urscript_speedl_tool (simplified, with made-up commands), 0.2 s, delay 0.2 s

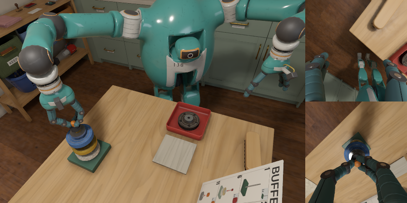R -299 489 415, 1 100 -1, 88 0 48, 3, tips 0 -11 145, 12 8 146, -12 11 146. L 380 540 570, 0 100 0, -98 0 -22, 126, tips 0 75 145, 12 -74 147, -12 -74 147. Base. Camera 690, -6 71 71, 100 8 0

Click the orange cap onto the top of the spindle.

right: speedl(in_tool([0.000, 0.000, 0.000, 0.00, 0.00, 0.00]), a=5)
right: rq_move(255)
right: set_thumb([0.000, 0.000, 0.000])
right: set_index([0.000, 0.000, 0.000])
right: set_middle([0.000, 0.000, 0.000])
left: speedl(in_tool([0.000, 0.000, 0.000, 0.00, 0.00, 0.00]), a=5)
left: rq_move(0)
left: set_thumb([0.000, 0.000, 0.000])
left: set_index([0.000, 0.000, 0.000])
left: set_middle([0.000, 0.000, 0.000])
set_base([0.000, 0.000, 0.00])
